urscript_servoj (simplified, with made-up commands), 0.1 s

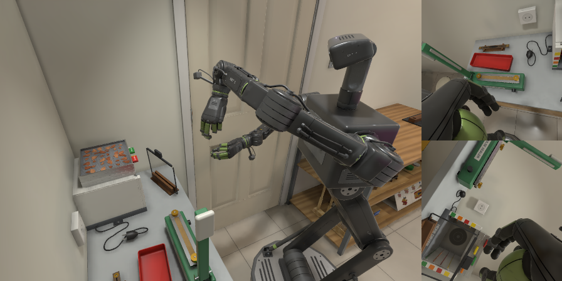R joints -7 60 -27 131 -39 -26 4, 454 -230 192, 96 -25 -15, 26 96 5, 20, tips 15 30 124, 24 64 125, 6 64 125, -10 41 66, -21 39 60. L joints 119 -4 -95 69 99 -106 133, 479 -65 398, -3 -25 -97, -47 -85 24, 30, tips 15 -25 124, 24 -69 126, 6 -69 125, -10 -40 66, -22 -39 60. Torso joints 452. Base. Camera 511 706 814, -4 -86 -51, -100 5 -1
right: servoj([-0.1274, 1.0505, -0.4757, 2.2933, -0.6854, -0.4479, 0.0670])
right: rq_move(203)
right: set_thumb([0.015, 0.030, 0.124])
right: set_index([0.024, 0.064, 0.125])
right: set_middle([0.006, 0.064, 0.125])
right: set_ring([-0.010, 0.041, 0.066])
right: set_little([-0.021, 0.039, 0.060])
left: servoj([2.0778, -0.0638, -1.6626, 1.2100, 1.7270, -1.8514, 2.3174])
left: rq_move(176)
left: set_thumb([0.015, -0.025, 0.124])
left: set_index([0.024, -0.069, 0.126])
left: set_middle([0.006, -0.069, 0.125])
left: set_ring([-0.010, -0.040, 0.066])
left: set_little([-0.022, -0.039, 0.060])
set_torso([0.452])
set_base([0.000, 0.000, 0.0000])

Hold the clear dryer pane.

right: servoj([-0.1365, 0.9513, -0.5531, 2.3182, -0.6553, -0.5769, 0.0272])
left: servoj([2.0563, -0.1019, -1.6904, 1.1887, 1.7245, -1.8727, 2.3398])
left: rq_move(177)
left: set_middle([0.007, -0.069, 0.125])
left: set_ring([-0.010, -0.040, 0.067])
left: set_little([-0.021, -0.039, 0.060])
set_base([0.000, 0.000, -0.0001])
